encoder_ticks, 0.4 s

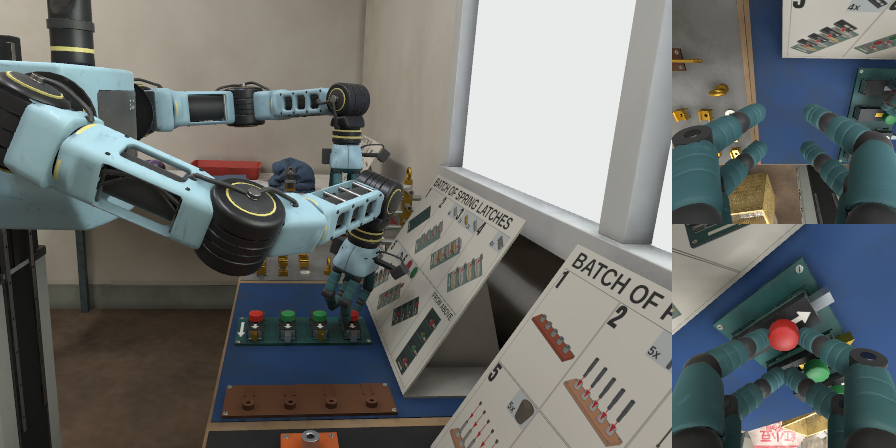R joints 64 10 -69 67 -106 94 -3, 489 -3 48, -19 14 -97, -57 -82 0, 18, tips 18 -17 131, 19 17 131, -19 6 127, -19 -5 127. L joints 93 45 -87 94 -88 95 -40, 506 198 189, 0 -1 -100, 0 -100 1, 30, tips 19 23 131, 19 -23 131, -19 -23 131, -19 23 131. Torso joints 664. Base. Camera 371 -888 419, 11 97 -24, 99 -10 4
2776,2163,1259,2815,842,3117,2019,18,18,-17,131,19,17,131,-19,6,127,-19,-5,127,3104,2558,1062,3118,1051,3126,1588,30,19,23,131,19,-23,131,-19,-23,131,-19,23,131,664,0,0,2048

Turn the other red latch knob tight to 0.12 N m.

2684,2224,1334,2973,691,3034,2768,4,18,-2,125,19,-4,121,-19,-5,122,-19,6,122,3104,2557,1062,3118,1050,3126,1589,30,19,24,131,19,-23,131,-19,-24,131,-19,23,131,665,0,0,2048
